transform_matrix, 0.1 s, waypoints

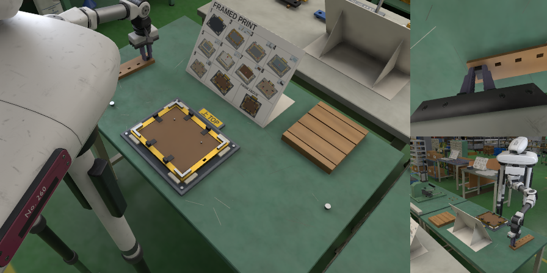R 874 98 34, -1 0 -100, -82 58 0, 17. Base. Camera -121 -432 931, 58 16 -80, 28 -96 1
matrix: -0.578 -0.816 -0.005 0.874 -0.816 0.578 -0.004 0.098 0.006 0.002 -1.000 0.034; gripper: 0.017
base: 0.000 0.000 0.000

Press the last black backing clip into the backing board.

matrix: -0.582 -0.814 -0.008 0.869 -0.814 0.582 -0.003 0.097 0.007 0.004 -1.000 0.044; gripper: 0.000
